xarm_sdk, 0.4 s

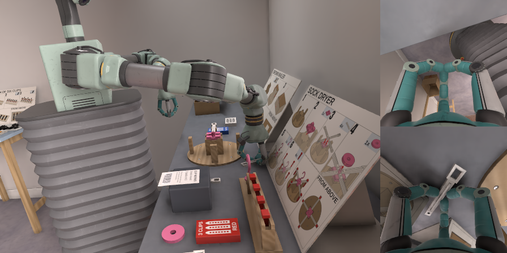R 557 -266 -1, 0 0 -100, -3 100 0, 15, tips 0 -18 132, 11 8 131, -11 8 131. L 347 180 108, 0 0 -100, -16 -99 0, 0, tips 0 8 133, 7 -4 134, -7 -3 134. Base. Camera 138 -1005 431, 24 92 -31, 95 -29 -12
right.set_servo_cartesian([556.6, -266.4, -1.2, -179.8, -0.1, -178.3])
right.set_gripper_position(88)
right.move_thumb(0.0, -18.2, 131.9)
right.move_index(11.5, 8.1, 131.3)
right.move_middle(-11.4, 8.1, 131.4)
left.set_servo_cartesian([346.6, 179.8, 108.3, 179.8, -0.1, -9.1])
left.set_gripper_position(0)
left.move_thumb(0.0, 7.9, 132.7)
left.move_index(6.7, -3.5, 133.5)
left.move_middle(-6.7, -3.3, 133.6)
base.move(0.0, 0.0, 0.0)

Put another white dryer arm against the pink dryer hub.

right.set_servo_cartesian([542.9, -259.0, 41.7, -179.9, -0.1, -169.4])
right.set_gripper_position(2)
right.move_thumb(0.0, -14.3, 130.4)
right.move_index(9.8, 4.3, 129.3)
right.move_middle(-9.1, 5.6, 129.4)
left.set_servo_cartesian([346.4, 179.9, 108.4, 179.8, -0.1, -9.1])
left.set_gripper_position(2)
left.move_thumb(0.0, 5.0, 131.0)
left.move_index(2.0, -0.8, 130.3)
left.move_middle(-1.9, -1.7, 130.8)
base.move(0.0, 0.1, 0.0)
